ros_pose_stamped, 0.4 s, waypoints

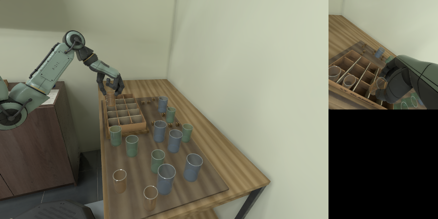R 468 -176 980, 0 -1 -100, 55 -84 1, 35, tips 20 28 149, 31 83 151, 8 82 150, -14 52 67. Base. Camera -159 -619 1331, 84 21 -50, 30 -95 10
pose: {position: {x: 0.4683, y: -0.1762, z: 0.9801}, orientation: {x: 0.958, y: 0.286, z: -0.003, w: 0.005}}
gripper: {position: 0.0354}
thumb: {thumb_x: 0.0198, thumb_y: 0.0278, thumb_z: 0.1489}
index: {index_x: 0.0308, index_y: 0.0826, index_z: 0.1505}
middle: {middle_x: 0.0077, middle_y: 0.0819, middle_z: 0.1498}
ring: {ring_x: -0.0142, ring_y: 0.0522, ring_z: 0.0670}
base: {forward: 0.0000, left: 0.0000, turn_left: 0.000}

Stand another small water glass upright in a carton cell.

pose: {position: {x: 0.4886, y: -0.1560, z: 0.9582}, orientation: {x: 0.949, y: 0.317, z: 0.001, w: -0.001}}
gripper: {position: 0.0204}
thumb: {thumb_x: 0.0199, thumb_y: 0.0394, thumb_z: 0.1469}
index: {index_x: 0.0299, index_y: 0.0763, index_z: 0.1493}
middle: {middle_x: 0.0077, middle_y: 0.0764, middle_z: 0.1481}
ring: {ring_x: -0.0142, ring_y: 0.0523, ring_z: 0.0670}
base: {forward: 0.0001, left: 0.0000, turn_left: 0.000}
